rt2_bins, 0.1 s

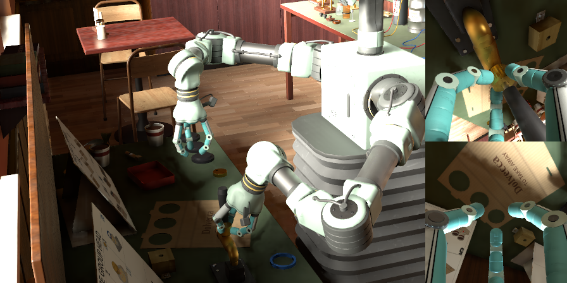R 470 -181 226, 0 -1 -100, 0 100 -1, 36, tips 0 -26 146, 23 13 147, -23 13 147. L 448 107 121, 33 -35 -87, 93 28 24, 22, tips 0 21 144, 8 -8 141, -21 -11 146. Base. Camera 792 1542 952, -20 -91 -37, -97 24 -7

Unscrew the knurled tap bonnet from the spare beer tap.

0 128 128 128 128 128 128 190 128 128 128 128 128 128 128 128 128 128 127 128 129 129 143 243 128 128 128 128 128 128 128 128 128 128 128 128
